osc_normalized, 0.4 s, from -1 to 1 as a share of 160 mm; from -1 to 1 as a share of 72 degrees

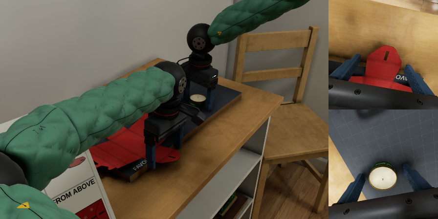R 771 -525 829, 0 0 -100, 99 -16 0, 84. L 698 -240 830, 0 1 -100, 7 100 1, 96. Camera 278 368 1410, 49 -70 -52, -81 -58 1

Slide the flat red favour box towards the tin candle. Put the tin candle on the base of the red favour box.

[-0.002, 0.001, 0.002, 0.000, 0.000, 0.000, 0.20, 0.000, 0.003, -0.001, 0.000, 0.000, 0.000, -0.24]
